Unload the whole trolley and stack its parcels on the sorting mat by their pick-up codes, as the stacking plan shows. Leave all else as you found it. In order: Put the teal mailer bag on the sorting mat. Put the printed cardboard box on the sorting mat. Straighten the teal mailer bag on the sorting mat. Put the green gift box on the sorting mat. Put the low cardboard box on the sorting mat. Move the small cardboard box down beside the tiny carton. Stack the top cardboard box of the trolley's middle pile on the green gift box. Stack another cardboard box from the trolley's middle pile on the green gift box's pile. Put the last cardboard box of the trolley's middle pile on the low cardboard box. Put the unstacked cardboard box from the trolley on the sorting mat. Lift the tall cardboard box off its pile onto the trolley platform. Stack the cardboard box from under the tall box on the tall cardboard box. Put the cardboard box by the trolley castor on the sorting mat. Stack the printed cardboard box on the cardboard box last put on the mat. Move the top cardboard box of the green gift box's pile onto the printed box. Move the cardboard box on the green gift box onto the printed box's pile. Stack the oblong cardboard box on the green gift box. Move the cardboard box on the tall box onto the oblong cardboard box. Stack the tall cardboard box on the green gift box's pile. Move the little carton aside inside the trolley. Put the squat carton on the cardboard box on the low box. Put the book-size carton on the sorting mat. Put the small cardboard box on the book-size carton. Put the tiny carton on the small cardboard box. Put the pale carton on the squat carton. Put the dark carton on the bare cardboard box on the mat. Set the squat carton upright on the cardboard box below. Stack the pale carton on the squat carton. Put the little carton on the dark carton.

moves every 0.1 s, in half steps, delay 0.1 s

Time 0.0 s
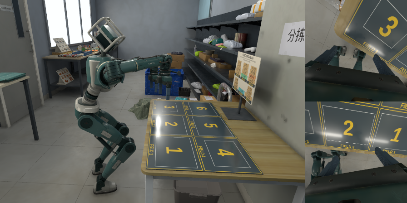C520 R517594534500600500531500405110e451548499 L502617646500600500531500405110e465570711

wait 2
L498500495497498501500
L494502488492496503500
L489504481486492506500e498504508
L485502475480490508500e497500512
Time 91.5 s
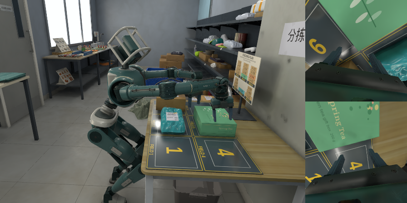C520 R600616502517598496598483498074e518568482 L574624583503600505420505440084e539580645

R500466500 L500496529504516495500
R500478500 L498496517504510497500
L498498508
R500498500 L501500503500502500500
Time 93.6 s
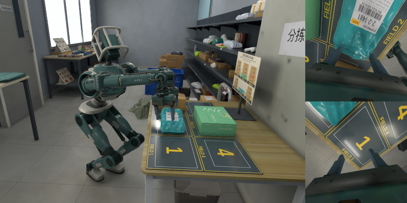C520 R511609482514598489587483454074e435565498 L526623570509600503401509492084e524579643

B445538418
B446538419
B446538420
B447537422
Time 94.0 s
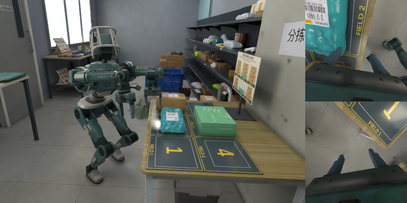C520 R456609490510598486571483431074e383565531 L495623570509600501402509520084e512579641

B449536425
B451534427
B455531432
B458529437
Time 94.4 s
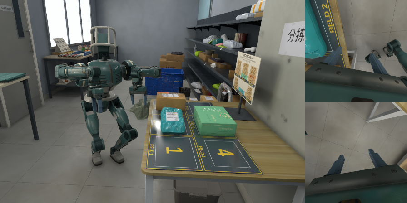C520 R415609507507598484554483418074e353565563 L471623577509600499409509541084e503579642

B462526443
B465523449
B470520456
B475516463
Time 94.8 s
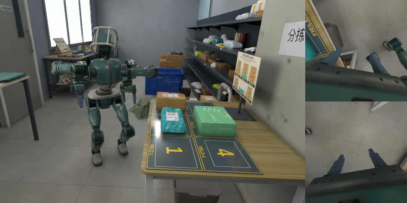C520 R391609523504598483542483411074e339565584 L457623584509600497416509554084e498579644

B480512471
B486509479
B492505488
B496502497
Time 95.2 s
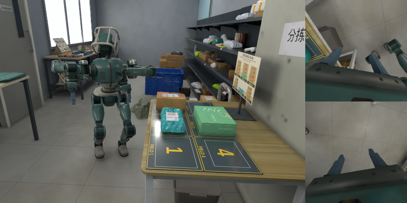C520 R379609533503598482534483408074e331565601 L449623589509600496421509560084e495579645

B494503503
B486508509
B477514514
B468519519
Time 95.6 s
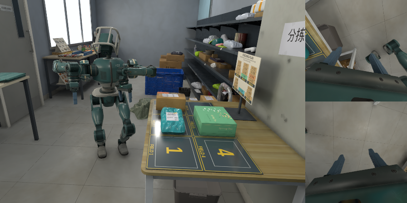C520 R382609537503598483536483408074e333565604 L452623594509600497420509559084e496579649

B461523522
B455526526
B450529530
B446531533
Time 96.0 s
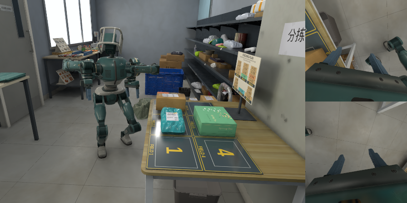C520 R398609557504598483542483411074e343565619 L463623619509600497416509553084e503579675

B443533534
B441534535
B442533534
B444532533
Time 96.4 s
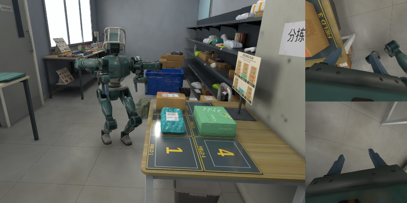C520 R421609591506598484552483417074e360565648 L479623660509600498410509543084e512579724

B446530532
B450528530
B455526527
B462523523
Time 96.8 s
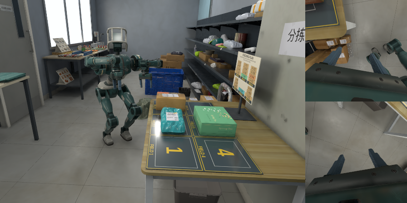C520 R436609619507598484560483422074e370565670 L487623693509600499407509534084e514579760

B469518519
B477513514
B485509509
B494504504
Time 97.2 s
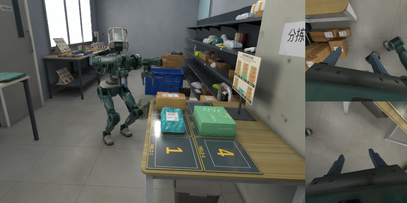C520 R442609632508598484563483424074e374565680 L489623708509600499405509530084e514579775

B501503506
B506508515
B510515527
B514521539
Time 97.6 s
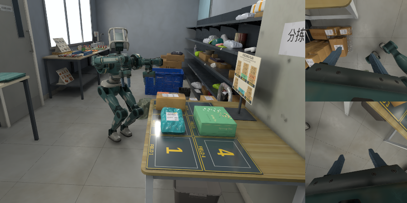C520 R450609635509598485566483427074e378565681 L495623712509600500404509527084e516579780

B517526548
B519530555
B521533561
B522535565
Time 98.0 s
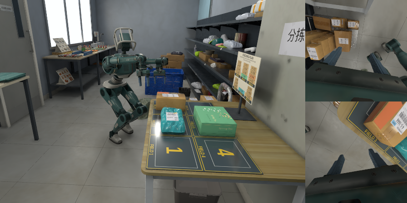C520 R489609646511598486576483437074e408565680 L522623729509600501401509512084e531579798

B523537568
B523537568
B522535564
B520532560
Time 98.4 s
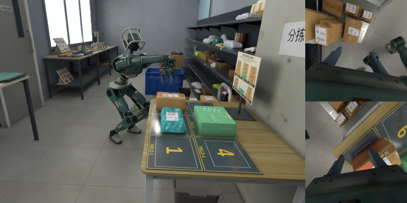C520 R543609673514598489588483456074e461565690 L556623762508600503401509489084e550579834

B518529554
B516524546
B513519536
B509513525
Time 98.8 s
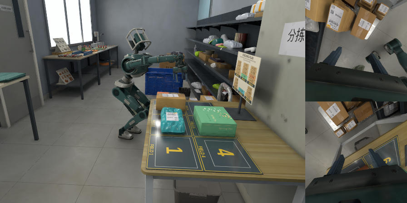C520 R573609697515598491594483469074e489565701 L573623786508600504403509475084e557579857

B505506513
hold
hold
hold
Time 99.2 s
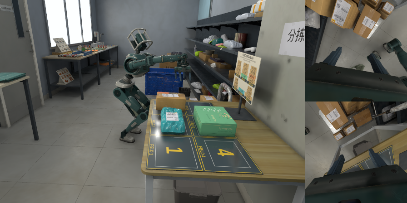C520 R577609700515598492594483472074e494565703 L575623790508600505404509473084e558579861

hold
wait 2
R500502500 L500502500
R500512500e500512500 L500512500e500512500
R500524500e500524500 L500524500e500526500
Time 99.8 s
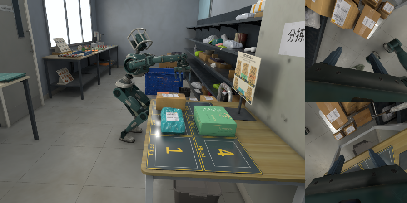C520 R577610700516598492594483472074e494566703 L575624790508600505404509473084e558580860

R500536500e500536500 L500536500e500536500
R500544500e500542500 L500544500e500542500
R500554500e499548497 L500554500e500548500
R500548500e499544497 L500548500e500544500
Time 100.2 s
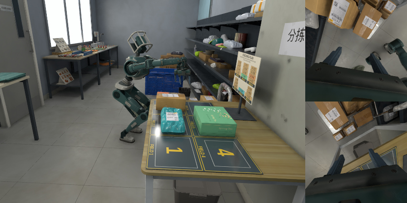C520 R577620700515598492594483472074e494575703 L575634790508600505404509473084e558589860

R500540500e500540500 L500542500e500540500
R500540500e500540500 L500540500e500542500
R500538500e500540500 L500538500e500540500
R500538500e500540500 L500538500e500538500
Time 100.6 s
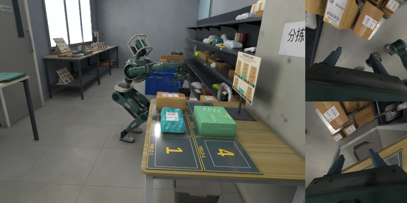C520 R577629700515598492594483472074e493584703 L575643790508600505404509473084e558598861

R500540500e500540500 L500540500e500538500
R500542500e500540500 L500542500e500540500
R500540500e500540500 L500540500e500540500
R500536500e500538500 L500536500e500540500
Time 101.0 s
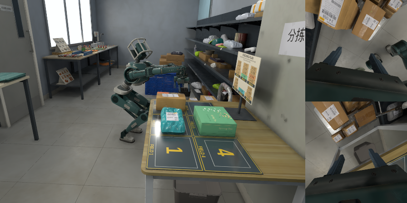C520 R577637700515598492594483472074e493591703 L575651790508600505404509473084e558605861

R500536500e502536501 L500534500e500538500
R500536500e502538501 L500538500e500536500
R500538500e500538500 L500540500e500538500
R500538500e500538500 L500536500e500538500
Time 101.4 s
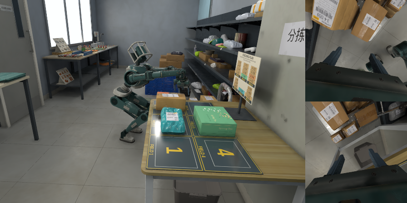C520 R577646700515598492594483472074e494601703 L575660790508600505404509473084e558615861

R500530500e501534503 L500530500e500534500
R500518500e501526503 L500518500e498524499
L500506500
hold
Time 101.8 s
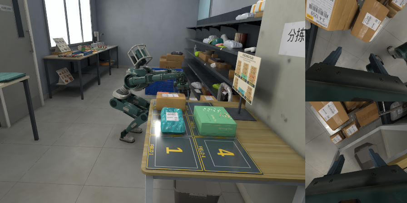C520 R577650700515598492594483472074e494606703 L575664790508600505404509473084e558620860

hold
hold
hold
R496514505500502500500 L499512502500500500494
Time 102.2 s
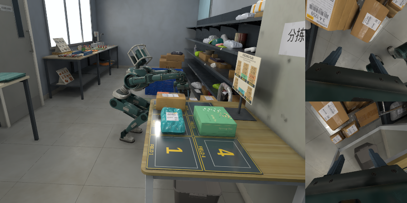C520 R577650700515598492594483472074e494606703 L575664790508600505404509473084e558620860

R491530509501504503500 L499524506500502500500
R485550513501508503500 L500540509501504498494
R478564518503510504500 L499552511501506498494
R474578523503512504500 L498564514501506498494
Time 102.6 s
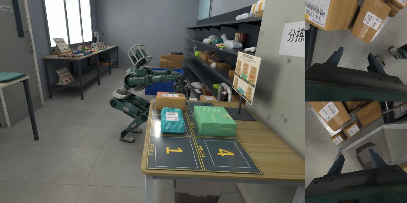C520 R574658703514599491593484468074e492609701 L575671791509599505404510475072e558623862

R472586526502514505500e487526485 L498570517499506497494
R471590528504514506500e490524489 L498572517502506496494
R471588528504514506500 L497572516502506496494
R469590527502514505500 L497574516501508498494
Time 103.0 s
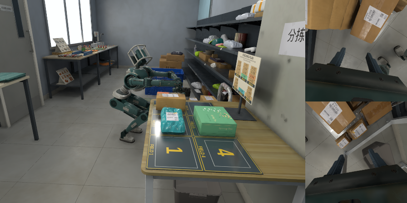C520 R568679709509599492589489456074e489616697 L574688795511599505403512480060e558632867

R469590527503514504500 L499572515499508497494e498526513
R471588528505514504500 L499572515500506496494
R471590528504514506500 L498572517502506496494
R471590528502512505500e507530503 L498574519501506498494
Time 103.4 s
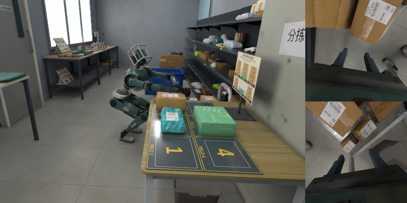C520 R562697715505600494585493448074e489622696 L574702798513599505402514485048e558637869

R471588528503512504500 L498572517499506497496
R471590528505514504500 L498574517501508498500
R472588526504514506500 L499572515502508496500
R473580525502512505500 L498566514502506496500
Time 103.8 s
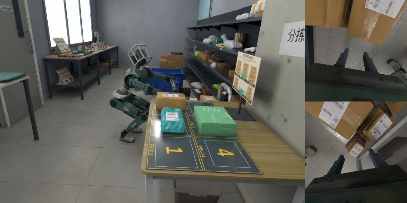C520 R555719722500600496579498439074e491632697 L574720802516599505402516491044e556647871

R476570522501510503500 L498556514501504498500
R483550516501508503500 L499542511499504497500
R490534511502506501500 L499528506
R495516506e506504505 L498514504500502500500
